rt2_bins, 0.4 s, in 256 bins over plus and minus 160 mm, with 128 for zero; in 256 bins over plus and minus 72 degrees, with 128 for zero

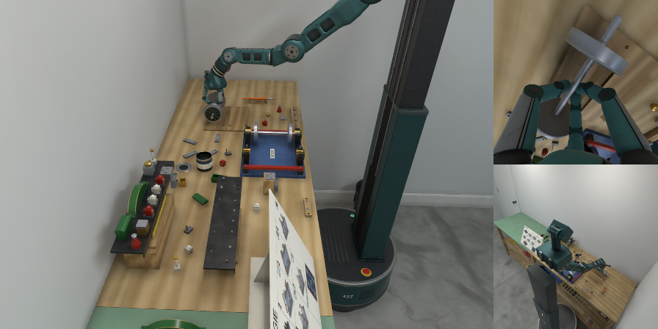R 636 -131 60, -1 0 -100, -100 -1 1, 5, tips 0 -18 153, 6 3 152, -6 3 152. Base. Camera 430 1420 854, 4 -81 -58, -100 -5 1

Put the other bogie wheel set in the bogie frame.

0 122 137 172 129 128 133 255 128 128 128 128 128 128 128 128 128 128 128 128
